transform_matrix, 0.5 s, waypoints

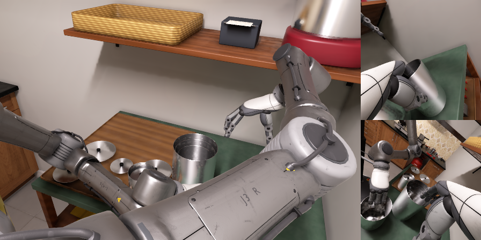R 729 -24 299, 0 0 -100, -45 89 0, 104, tips 9 -10 133, 25 112 135, 6 113 136, -12 113 131. L 564 -40 90, 27 -9 -96, -90 32 -29, 0, tips 18 -45 134, 25 -60 134, 6 -57 135, -11 -63 130. Base. Camera 153 -344 733, 58 62 -52, 75 -66 5
right matrix: -0.891 -0.455 -0.004 0.729 -0.455 0.891 0.000 -0.024 0.004 0.001 -1.000 0.299; gripper: 0.104; thumb: 0.009 -0.010 0.133; index: 0.025 0.112 0.135; middle: 0.006 0.113 0.136; ring: -0.012 0.113 0.131
left matrix: -0.330 -0.903 0.273 0.564 -0.944 0.317 -0.095 -0.040 -0.001 -0.289 -0.957 0.090; gripper: 0.000; thumb: 0.018 -0.045 0.134; index: 0.025 -0.060 0.134; middle: 0.006 -0.057 0.135; ring: -0.011 -0.063 0.130
base: 0.000 0.000 0.000

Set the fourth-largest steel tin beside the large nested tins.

right matrix: -0.891 -0.455 -0.004 0.729 -0.455 0.891 -0.001 -0.024 0.004 0.000 -1.000 0.299; ring: -0.012 0.113 0.132
left matrix: -0.331 -0.902 0.278 0.566 -0.944 0.317 -0.097 -0.039 -0.001 -0.294 -0.956 0.088; thumb: 0.017 -0.060 0.128; index: 0.023 -0.052 0.131; middle: 0.006 -0.052 0.132; ring: -0.011 -0.061 0.130
